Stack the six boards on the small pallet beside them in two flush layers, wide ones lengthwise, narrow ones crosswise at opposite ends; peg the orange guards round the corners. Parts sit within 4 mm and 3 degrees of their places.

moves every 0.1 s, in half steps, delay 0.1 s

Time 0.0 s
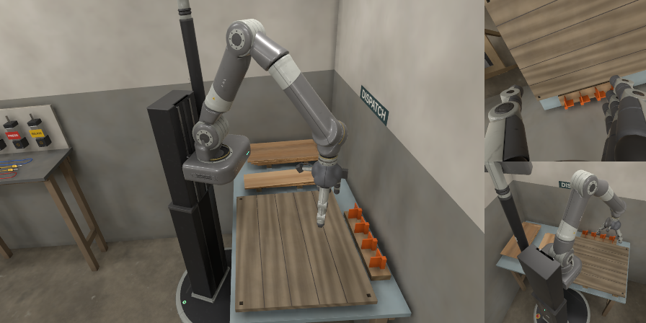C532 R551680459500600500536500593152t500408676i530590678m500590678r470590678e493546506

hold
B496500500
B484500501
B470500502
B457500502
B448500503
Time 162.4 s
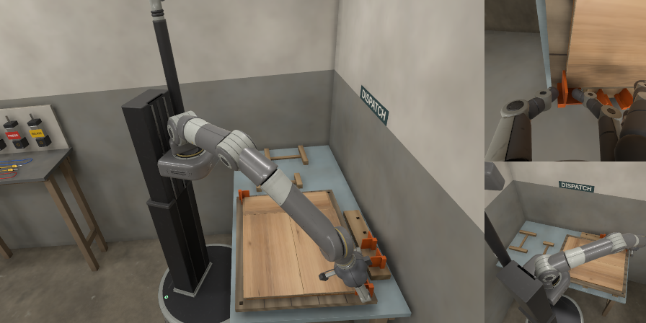C532 R575732413542590512496489599024t500475675i530623658m500523678r470624657e479616455

R483450500
R484428502
R500426522i500501500
R520442560
R537470595499498502500
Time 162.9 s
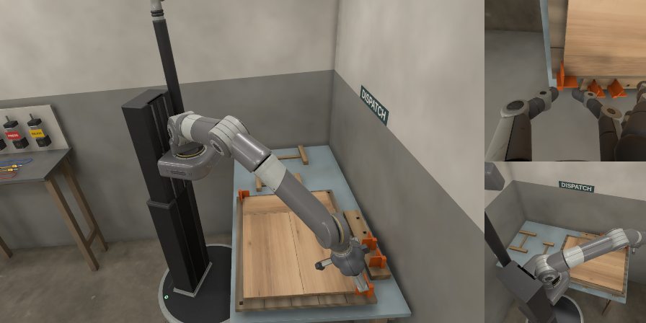C532 R572717416543590512496489599024t500475675i530625656m500523678r470625657e476600458

R544494613
R547510619
R546514621e544478549
R545514618500498500500e546482553
R543510611
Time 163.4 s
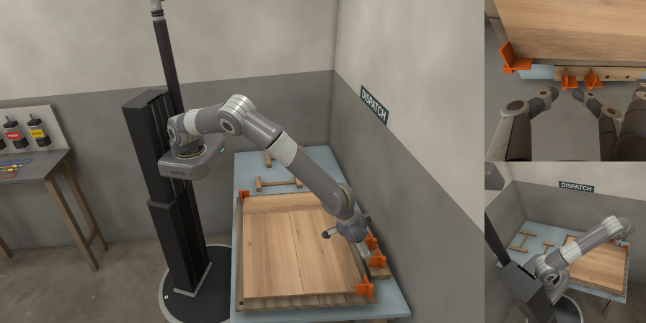C532 R585717448542590511495490599024t500475675i530625657m500523678r470625657e486592471

R535518591
R525528563
R514532536
R504528515
R499518502
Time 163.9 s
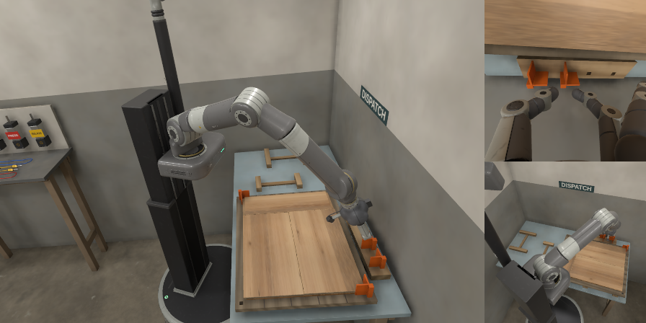C532 R592723466542590511495490599024t500475675i530625657m500523678r470625657e493594477

R498508499
hold
R500500500
hold
hold
hold
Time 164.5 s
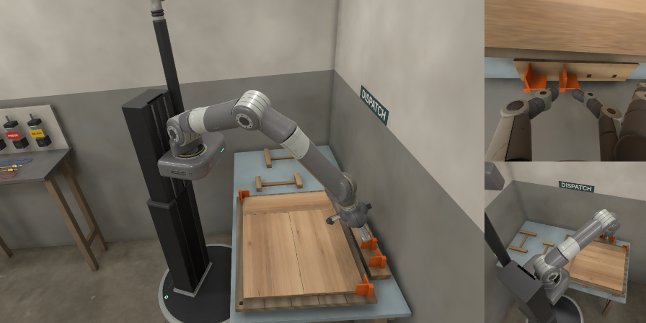C532 R592725466542590512494490599024t500475675i530625657m500523678r470625657e493595477

hold
hold
hold
R498500499
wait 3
R503506502t500501500m500496499
R508516503t500510497i500497503m500483494r500497502
R515532503500498500500t500502500i500499500m500495499r500499500
R519542504t500512496i500497502m500483494r500498502
R520546506t500498501i500502498m500507503r500502498
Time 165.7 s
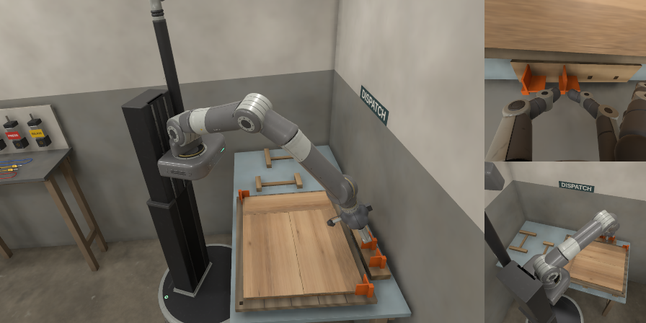C532 R594730467542590512493490599010t500480674i530623659m500513675r470622659e496601476

R518538505t500498502r500502499
R514528505
R509520501m500505502r500504497
Rr500503497
hold
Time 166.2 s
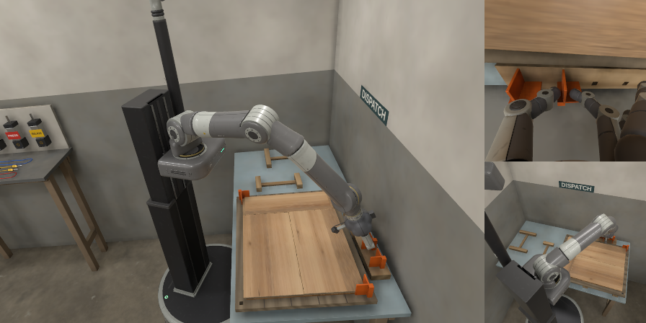C532 R598739468542590512494490599017t500479676i530625656m500519678r470624658e499608477

hold
R500500500
Rt500505500m500495500
Rt500506500
Rm500494500
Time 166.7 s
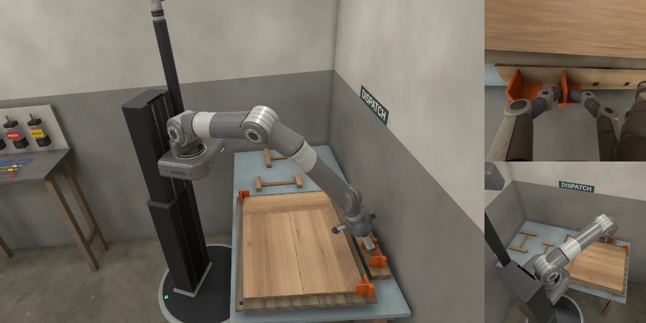C532 R598739468542590512494490599012t500481676i530625656m500517678r470625656e499608477

Rt500506500m500494500
Rt500506500m500494500
Rt500506500m500494500
Rt500501499m500498499
Rt500510495i500496503m500483492r500496504
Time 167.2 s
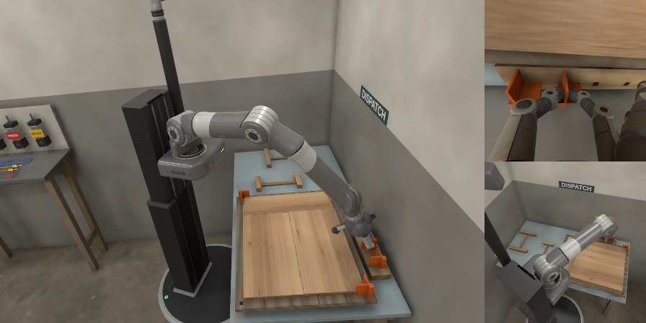C532 R598738468542590512494490599002t500487677i530625656m500512679r470625656e499608477

Rt500520489i500493506m500468481r500493506
Rt500528484i500493506m500459473r500493506
Ri500492506r500492506
R500498500i500492506r500492506
R500488500i500492506m500460474r500492506
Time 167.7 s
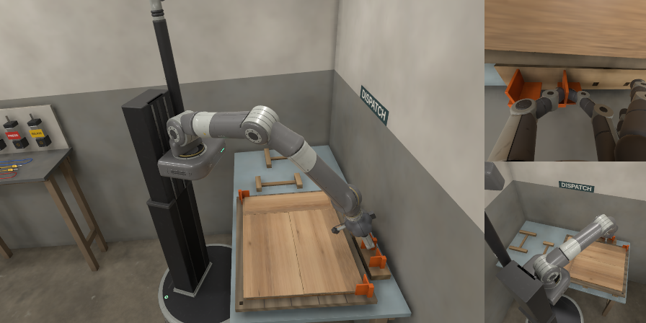C532 R598738468542590512494490599000t500489675i530615665m500510677r470616664e499608477

R500476500i500492505r500492505
R500458500i500492505r500492505
R499442502i500492505r500492505
R494420498500502500500i500492505r500492505e486436517
R483408493500506500500i500492505r500492504
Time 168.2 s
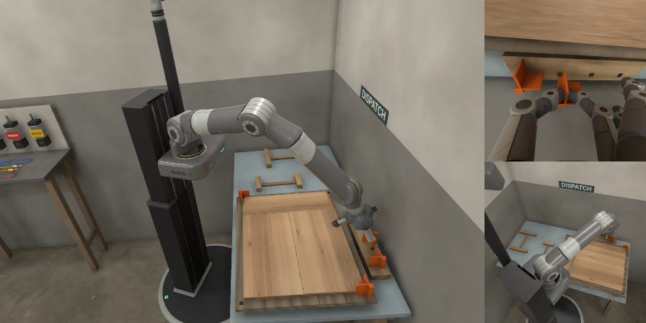C532 R597725467542590512494490599000t500489675i530603672m500510677r470604672e497597479

R444428479502520501500
R403462461502534504500
R381486451503542502500i500499500r500496502
R376496452502544501500
R375502453502544501500
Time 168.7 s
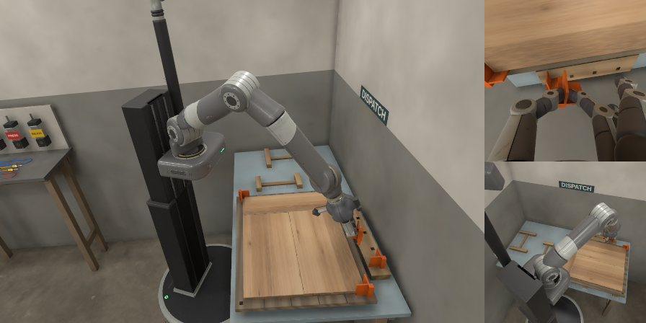C532 R572714457543590499525489596000t500489675i530598675m500510677r470596676e482577479

R376502452503544502500t500526486i500498501
R375502449503544502500
R375500449502544501500
R374500450501544503500
R376500452503544502500
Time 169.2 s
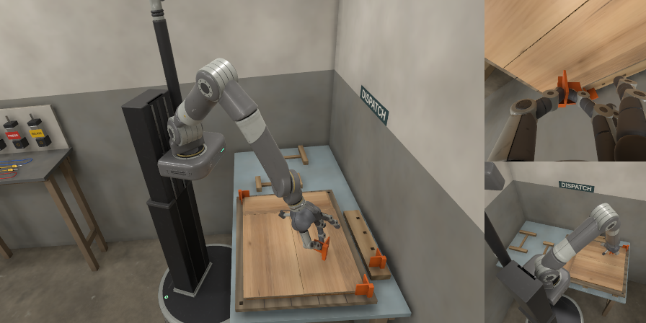C532 R537715443539590483563487577000t500489675i530596676m500510677r470595676e467566476

R378500451503544502500
R378500448502544501500
R377500450502544501500e444486486
R377500450502546501500
R377500450502546501500
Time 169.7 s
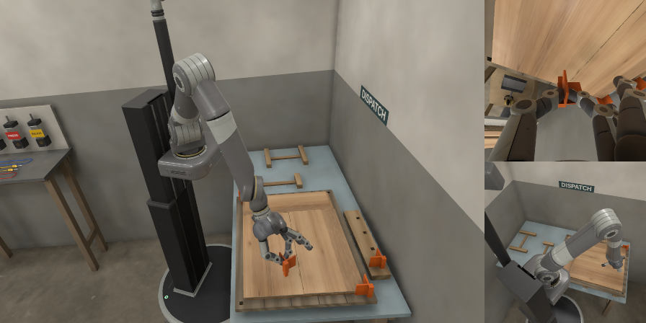C532 R503715429529591471589485543000t500489675i530596676m500510677r470595676e450561472

R378500451502544501500
R388500455503540499500
R400504458501536498500
R425516468500526500500
R452528482499518502500
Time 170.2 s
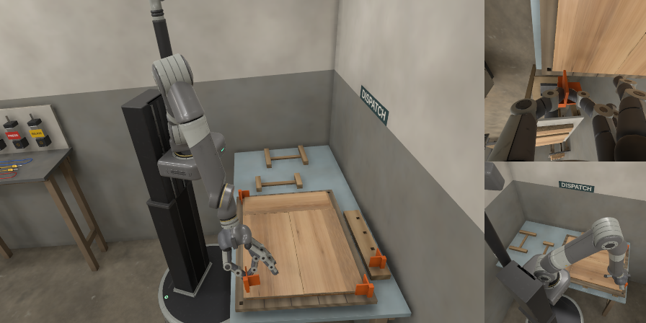C532 R474716417519591464598484509000t500489675i530596676m500510677r470595676e438561469

R478530493e491524474
R495524497e493520478
R500512500500500500500
hold
hold
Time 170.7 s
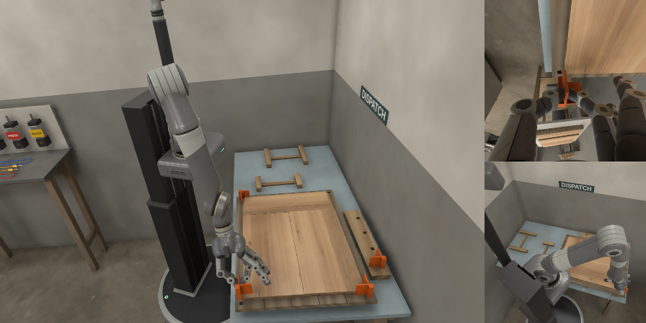C532 R471721416517591463599484505000t500489675i530596676m500510677r470595676e436565464

R500500500
hold
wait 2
R500508500
R499516502498500499500
R499524502497502498500
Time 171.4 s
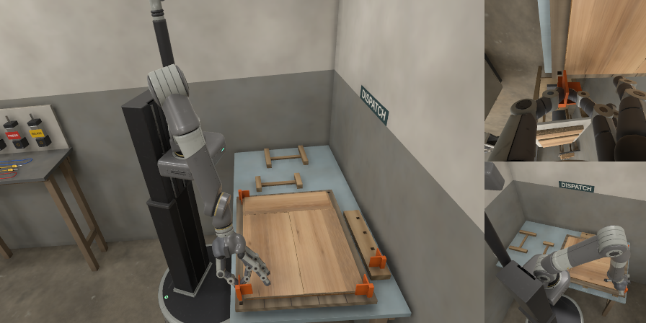C532 R471723416517591462599484505000t500489675i530596676m500510677r470595676e435566463

R499526502
R500524500498500499500
R500520500
R500518500
R502516501
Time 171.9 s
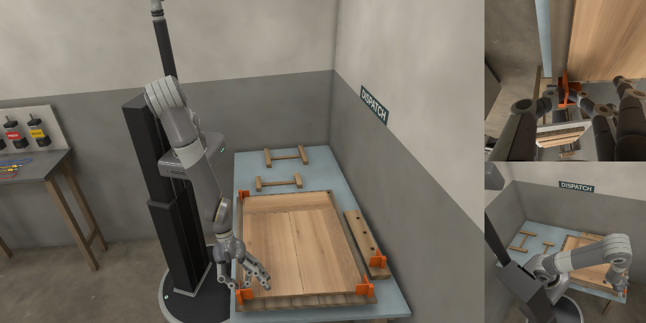C532 R471729416518590461598483505000t500489675i530596676m500510677r470595676e434572457

R502516504498500503500
R504516505494500505500
R505514506493500507500e528514495
R504510505493500507500e526510498
R501504503
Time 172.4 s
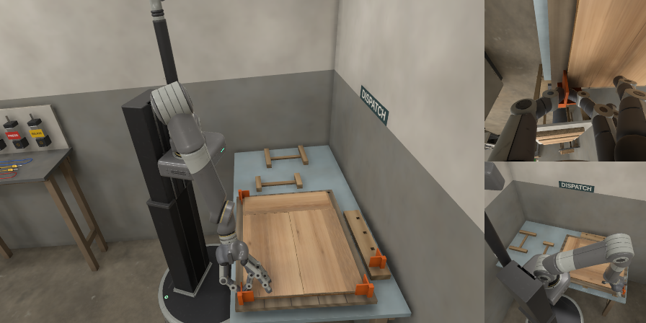C532 R472733417513589457599488506000t500489675i530596676m500510677r470595676e439576456

R501502503499500502500
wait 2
Rt500513494m500478489
Rt500501500m500499500
Rt500498500m500501500
Rt500497500m500502500
